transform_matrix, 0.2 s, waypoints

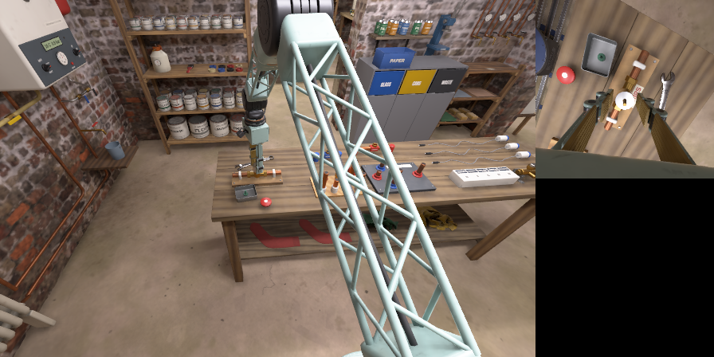R 930 180 99, 0 0 -100, 95 31 0, 58. Camera 63 203 815, 73 -7 -68, -9 -100 0
matrix: -0.314 0.949 -0.001 0.930 0.949 0.314 0.003 0.180 0.003 0.000 -1.000 0.099; gripper: 0.058

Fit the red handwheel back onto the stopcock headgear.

matrix: -0.314 0.949 -0.001 0.930 0.949 0.314 0.003 0.180 0.003 0.000 -1.000 0.106
